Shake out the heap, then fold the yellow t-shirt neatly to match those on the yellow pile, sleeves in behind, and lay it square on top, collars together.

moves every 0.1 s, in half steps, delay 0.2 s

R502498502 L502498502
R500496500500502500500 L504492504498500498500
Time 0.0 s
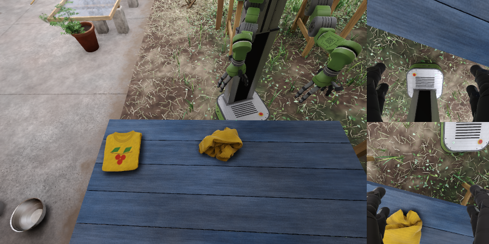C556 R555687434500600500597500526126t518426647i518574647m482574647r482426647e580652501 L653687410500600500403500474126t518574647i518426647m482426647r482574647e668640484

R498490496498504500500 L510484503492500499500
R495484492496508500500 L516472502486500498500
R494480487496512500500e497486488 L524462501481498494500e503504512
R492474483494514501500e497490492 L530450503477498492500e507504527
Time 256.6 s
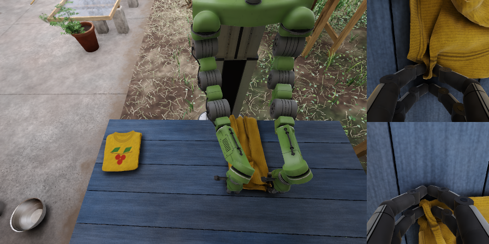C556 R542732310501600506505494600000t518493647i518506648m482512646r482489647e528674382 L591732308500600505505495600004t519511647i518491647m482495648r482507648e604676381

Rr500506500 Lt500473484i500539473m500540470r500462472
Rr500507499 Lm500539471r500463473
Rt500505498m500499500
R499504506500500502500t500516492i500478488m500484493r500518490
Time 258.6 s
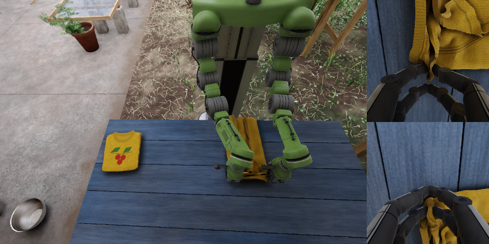C556 R542723320500600501505499600000t518497647i518506649m482512645r482496646e528680394 L592723319500600501505499600001t519510646i518493647m482496647r482505647e605679393

R501490524500500500500 L500490522498500500500
R500492518498500500500 L500492518
R500494514 L500494514
R499498510 L501496510
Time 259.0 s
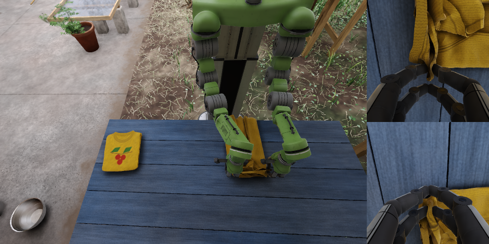C556 R542721325500600500505500600000t518497647i518506649m482512645r482496646e527681398 L592721324500600500505500600001t519510646i518493647m482496647r482505647e605680398

Re500502498 Le500492502
R500498502
hold
hold
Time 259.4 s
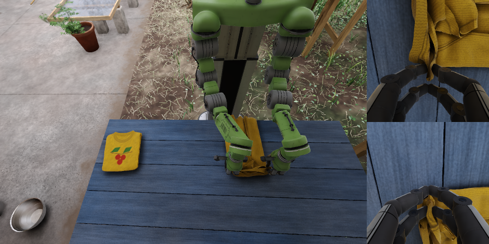C556 R542721326500600500505500600000t518497647i518506649m482512645r482496646e527682399 L592721325500600500505500600001t519510646i518493647m482496647r482505647e605679399

hold
R500494502 L498494502
R500482502e500470500 L498482502e500482496
R498464502e500454500 L500464502e498466496
R498452504e500448498 L500450504e500452498
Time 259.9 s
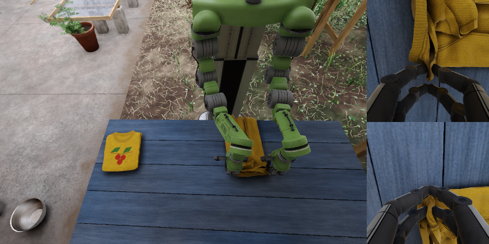C556 R542720326500600500505500600000t518497647i518506649m482512645r482496646e527679399 L592720325500600500505500600001t519510646i518493647m482496647r482505647e605677399

R498446504e500448498 L500446504e500448498
R500442502e502446496 L500442502e500446496
R500446502e502448496 L500446502e500448496
R500456502e500456496 L500456502e500456496
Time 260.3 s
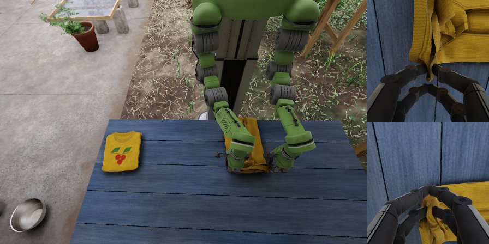C556 R542709326500600500505500600000t518497647i518506649m482512645r482496646e527667399 L592709325500600500505500600001t519510646i518493647m482496647r482505647e605666399

R500468502e500468498 L500470502e500466498
Re500484498 L500486502e500482498
Le500494498
hold
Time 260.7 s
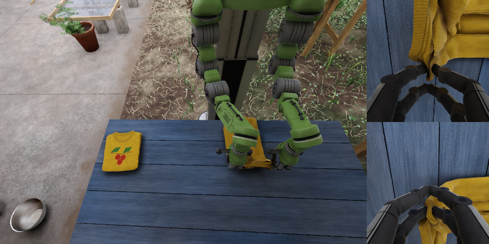C556 R542701326500600500505500600000t518497647i518506649m482512645r482496646e527660399 L592701325500600500505500600001t519510646i518493647m482496647r482505647e605659399

hold
hold
hold
hold
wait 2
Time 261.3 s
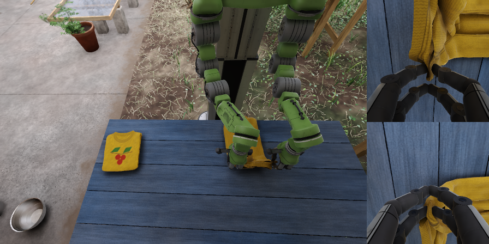C556 R542701326500600500505500600000t518497647i518506649m482512645r482496646e527660399 L592701325500600500505500600001t519510646i518493647m482496647r482505647e605659399

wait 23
B499500500
B491500500
B478500500
R499494510 B465499500
B454499500
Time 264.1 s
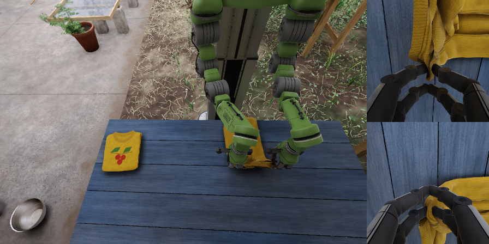C556 R542702329500600501505499600000t518497647i518506649m482512645r482496646e527660404 L592702328500600501505499600001t519510646i518493647m482496647r482505647e605659403

B446499500
B440499500
B438499500
B440499500
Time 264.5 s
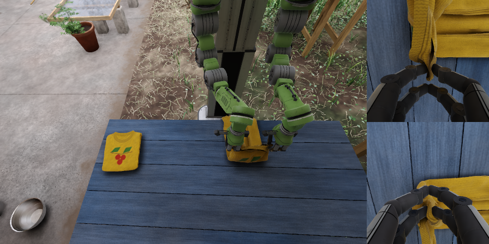C556 R543700354500600500505500600000t518497647i518506649m482512645r482496646e528660427 L593701353500600500505500600001t519510646i518493647m482496647r482505647e606659426

L500500498 B445499501
B451499501
B460499500
B472500500
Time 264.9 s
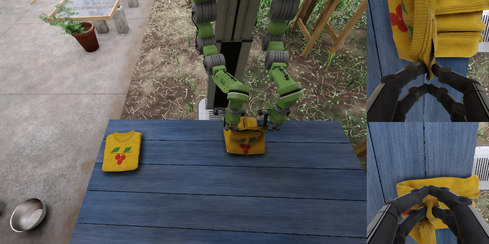C556 R544701379500600500505500600000t518497647i518506649m482512645r482496646e529660451 L594701378500600500505500600001t519510646i518493647m482496647r482505647e607659451

B486500500
hold
hold
hold
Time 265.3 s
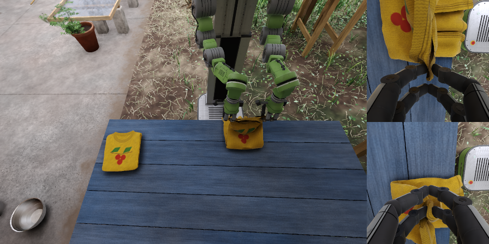C556 R544700387500600499505501600000t518497647i518506649m482512645r482496646e529660459 L594701386500600500505500600001t519510646i518493647m482496647r482505647e607659458

hold
hold
hold
hold
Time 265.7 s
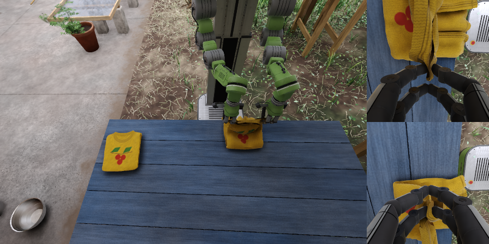C556 R544701386500600500505500600000t518497647i518506649m482512645r482496646e529660459 L594701385500600500505500600001t519510646i518493647m482496647r482505647e607659459

hold
hold
hold
hold
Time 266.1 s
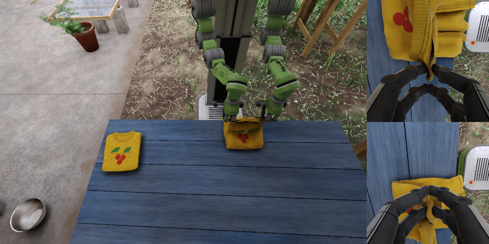C556 R544701386500600500505500600000t518497647i518506649m482512645r482496646e529660459 L594701385500600500505500600001t519510646i518493647m482496647r482505647e607659458

hold
hold
hold
hold
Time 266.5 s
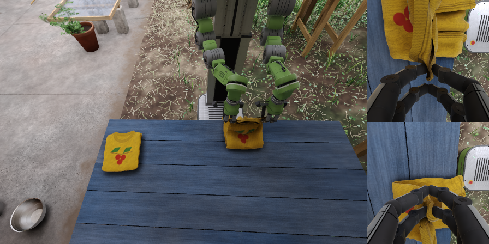C556 R544701386500600500505500600000t518497647i518506649m482512645r482496646e529660459 L594701385500600500505500600001t519510646i518493647m482496647r482505647e607659459

hold
hold
hold
hold
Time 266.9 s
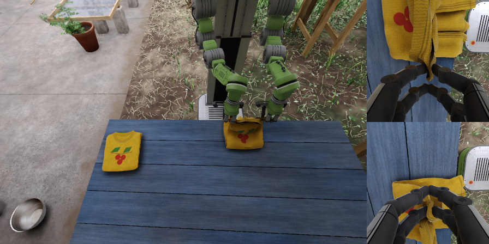C556 R544701386500600500505500600000t518497647i518506649m482512645r482496646e529660459 L594701385500600500505500600001t519510646i518493647m482496647r482505647e607659459

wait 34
R501502506498500500500 L499502506498500500500
R499506510496500500500 L499506510496500500500
R500510516494500501500 L500510516494500501500
R500512518490500499500 L500514520490500499500
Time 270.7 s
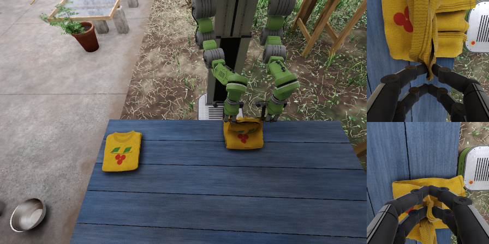C556 R544702386500600499505501600000t518497647i518506649m482512645r482496646e529662460 L594702385500600499505501600001t519510646i518493647m482496647r482505647e607660460

R498516522488500499500 L501516524488500499500
R499520524488500501500 L501518526488500501500
R499522524488500501500 L501520524488500501500
R501522524488500501500 L501522524488500499500
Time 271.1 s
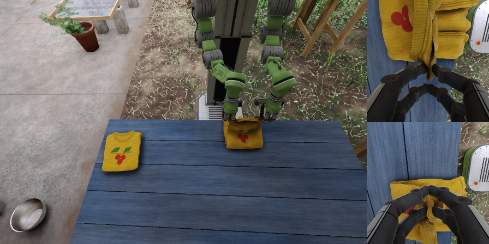C556 R544705390500600491505509600000t518497647i518506649m482512645r482496646e528669468 L594705389500600492505509600001t519510646i518493647m482496647r482505647e608667468

R501520524488500501500 L499522524488500499500
R501520524488500499500 L499522524488500501500
R498524522488500499500 L501522524488500501500
R498524522488500501500 L500522522488500499500
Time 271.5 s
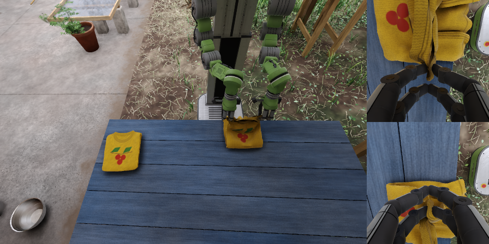C556 R544710395499598482505518598000t518497647i518506649m482512645r482496646e527677477 L594710394499598482505518598001t519510646i518493647m482496647r482505647e609675478

R500524520490500501500 L500524520490500499500
R500526518490500501500 L500526520490500501500
R500526518488500501500 L500526520490500501500
R500524520488500499500 L500524520488500501500
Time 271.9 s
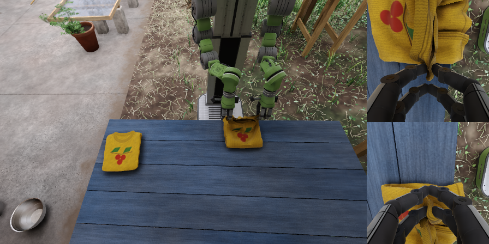C556 R544715399499597474505526596000t518497647i518506649m482512645r482495647e526684485 L594715398499597474505526596001t519510646i518493647m482496647r482505647e611681487

R500524518490500499500 L500526520488500501500
R500526516490500501500 L500526516488500499500
R502526514490500501500 L500526514490500499500
R501522510490500499500 L499522510492500501500
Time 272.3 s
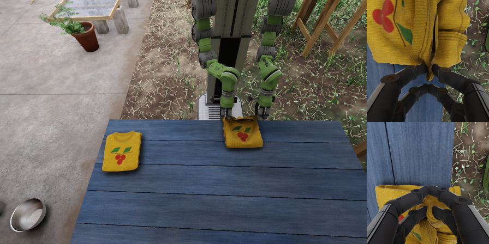C556 R544721402498594466505534594000t518497647i518506649m482512645r482495647e524689494 L594721402498594466504534594001t519510646i518493647m482496647r482505647e613686496

R499516508492500501500 L499516508492500501500
R501510506494500501500 L501510506
R500506504 L500504504
hold
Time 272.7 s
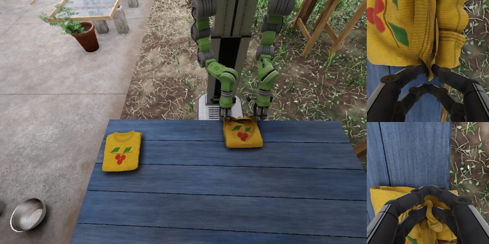C556 R544725404498592460504540591000t518497647i518506649m482511645r482495647e522692499 L594725404498592460504540592001t519510646i518493647m482496647r482505647e614688501

hold
hold
L500498502498500500500
hold
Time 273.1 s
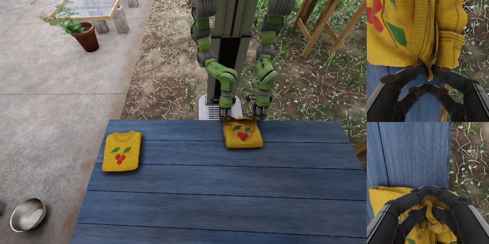C556 R544726404498591459504541591000t518497647i518506649m482511645r482495647e522692499 L594726404498592460504540591001t519510646i518493647m482496647r482505647e614688501

hold
hold
hold
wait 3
L500500502
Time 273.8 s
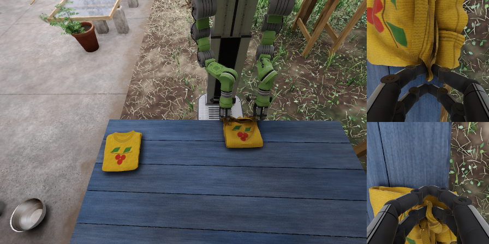C556 R544726404498591459504541591000t518497647i518506649m482511645r482495647e522692499 L594726404498591459504541591001t519510646i518493647m482496647r482505647e614688501

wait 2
R500498504t500528482i500459470m500466480r500535475 Lt500475486i500537474m500537473r500465475
Rt500513490i500475483m500480489r500520486 L500498504t500488493i500522486m500521485r500480486
R500498504t500487498i500507496m500505499r500490498 L499498506t500510500i500493498m500490498r500509498
R501498506t500474499i500527498m500523501r500471500 L499498506t500525501i500473500m500472500r500528500
Ri500530500m500527502r500467501 Lt500527501i500468500m500469501r500529501
R498500504498500500500t500478501r500472501 L500498504
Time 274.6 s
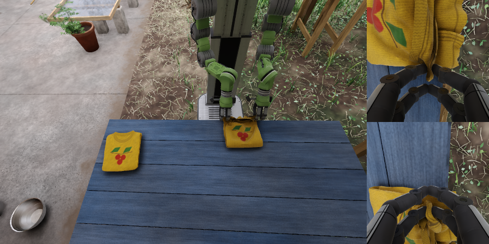C556 R544726404498591459504541591000t518492645i518506645m482512644r482492645e522692500 L594726404498591459504541591005t519513645i518492645m482494645r482508645e614688502

R499500506m500510500r500488500 L501500506498500500500t500507500i500488500
Rt500493500i500505500m500502500r500498500 L501500506t499500500i500498500
R500498504 L500498504
R500498504 L500498504t500499500
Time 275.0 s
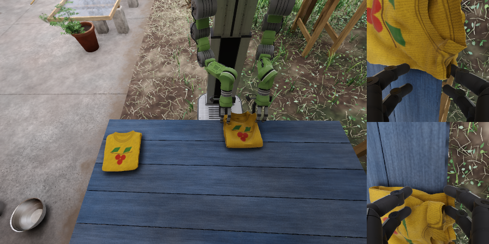C556 R544726405498591459504542591052t518466647i518534647m482536646r482463646e522692501 L594726405498591459504541591058t519537646i518463646m482465647r482535646e614689503

R501498506 L500498504
L498498504
R500498504498500500500 L499498506
R500498504 L501498506498500500500
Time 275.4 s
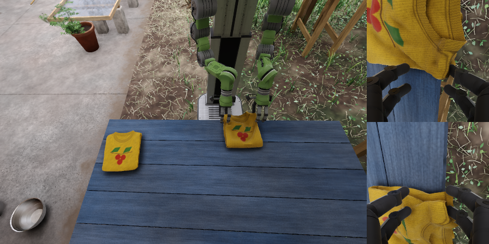C556 R544726406498591459504542591055t518464647i518535647m482536646r482464647e522692501 L594726405498591458504542591056t519536646i518464647m482464647r482535646e615689504

hold
hold
hold
R499498506 L501500506
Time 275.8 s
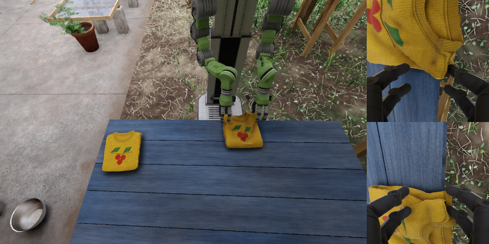C556 R545726406498591458504542591055t518464647i518535647m482536646r482464647e522692502 L594726406498591458504542590056t519536646i518464647m482464647r482535646e615689504

R499498510498500500500 L499498510
R500496516 L500494516498500500500
R500494520496500500500 L500494520496500500500
R501494524 L501494524494500499500
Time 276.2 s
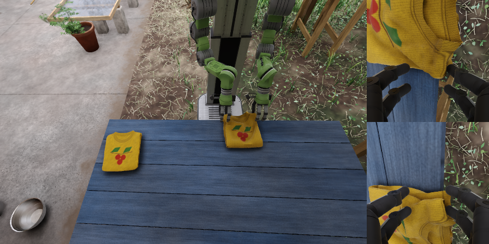C556 R544725408498590457504543590055t518464647i518536647m482536646r482464647e521692504 L594725408498590457504543590056t519536646i518464647m482464647r482535646e615689506

R501494528496500500500 L501494526494500499500
R501492526494500499500 L501492526496500500500
R501490524494500499500 L501490526496500500500
R501488524494500501500 L501488524494500501500
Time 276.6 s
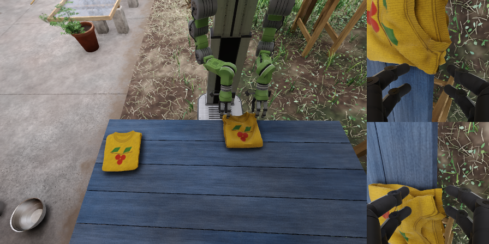C556 R545724413498589454504546588055t518464647i518536647m482536646r482464647e519693510 L594724413498589454504546589056t519536646i518464647m482464647r482535646e617689513

R503486524496500500500 L502484522494500501500
R502484522496500500500 L502482520494500501500
R500482520494500501500 L500484520
R500486518 L500486520496500500500
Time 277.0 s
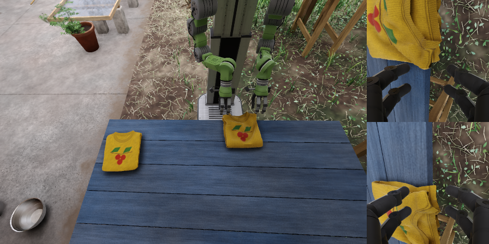C556 R545721418498587450504550587055t518464647i518536647m482536646r482464647e517693515 L595721417498586450504550586056t519536646i518464647m482464647r482535646e619688519

R500488516496500500500 L500486516496500500500
R500490514 L499490512496500500500
R501492510498500500500 L501494510
L501498506
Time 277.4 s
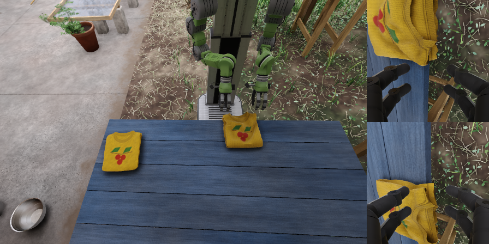C556 R545718421497585448504552585055t518464647i518536647m482536646r482464647e515692519 L595718421497585447504553585056t519536646i518464647m482464647r482535646e621687523

hold
hold
hold
hold
B499500500
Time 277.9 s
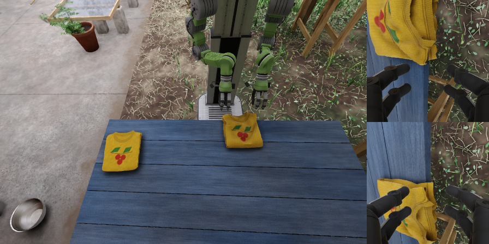C556 R545718422497585447504553585055t518464647i518536647m482536646r482464647e515692519 L595718421497585447504553585056t519536646i518464647m482464647r482535646e621687524

B491500500
B476500500
B461500500
B452500500
B450500500
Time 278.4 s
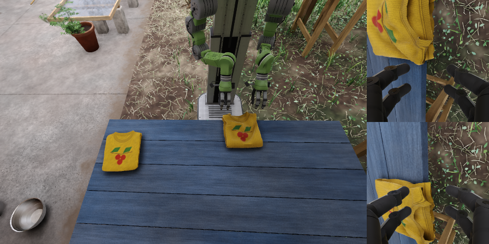C556 R545719427497585448504552585055t518464647i518536647m482536646r482464647e515692529 L595719426497585448504552585056t519536646i518464647m482464647r482535646e622687533

B454500500
B466500500
B482500500
hold
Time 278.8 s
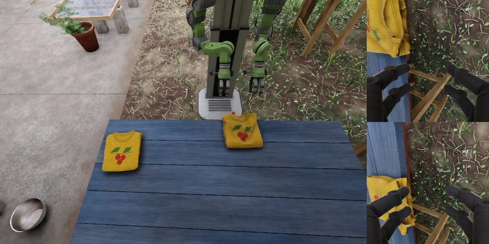C556 R547717451497585447504553584055t518464647i518536647m482536646r482464647e516692548 L596717451497584447504554584056t519536646i518464647m482464647r482535646e623687553

hold
hold
hold
hold
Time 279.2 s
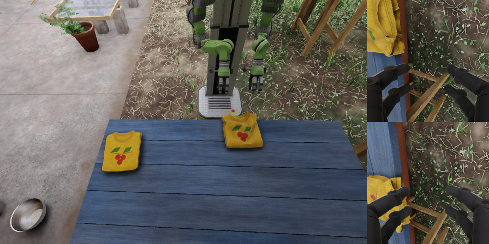C556 R547718451497585448504552585055t518464647i518536647m482536646r482464647e516692549 L596718450497585447504553585056t519536646i518464647m482464647r482535646e622687553

hold
hold
hold
hold
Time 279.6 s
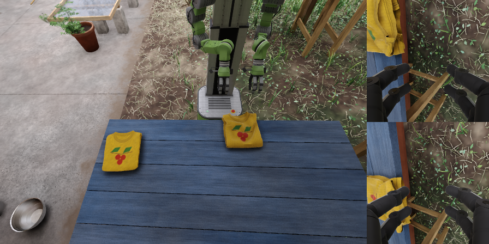C556 R547717452497585447504553585055t518464647i518536647m482536646r482464647e516692549 L596717452497585447504553585056t519536646i518464647m482464647r482535646e623687554

hold
R500502498496500500500t500494500i500506500m500506500r500494500 L498502496496500500500t500506500i500494500m500494500r500506500
R499504492492498499500t500490500i500511500m500511500r500490500 L497504492492502501500t500510500i500490500m500489500r500511500
R500508486488496499500m500510500r500490500 L494508485488502501500
